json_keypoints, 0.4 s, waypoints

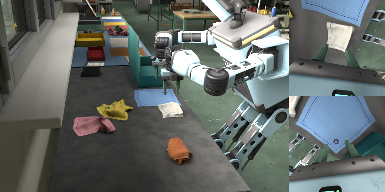R 476 -159 112, 0 3 -100, 80 -60 -2, 53. L 485 97 122, 0 0 -100, -100 2 0, 54. Base. Camera 882 1480 710, -17 -90 -40, -98 17 2
{"right": {"points": [476.0, -162.4, 231.7, 446.4, -137.2, 112.4, 504.8, -181.3, 111.0]}, "left": {"points": [484.5, 97.5, 241.7, 447.6, 98.3, 121.7, 521.7, 96.6, 121.7]}, "base": [0.0, 0.0, 0.000]}

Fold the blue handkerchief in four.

{"right": {"points": [491.5, -201.3, 225.3, 457.3, -192.1, 104.9, 528.2, -210.3, 105.7]}, "left": {"points": [503.9, 24.4, 223.7, 468.0, 25.9, 103.8, 539.1, 23.3, 103.6]}, "base": [0.1, 0.2, 0.000]}
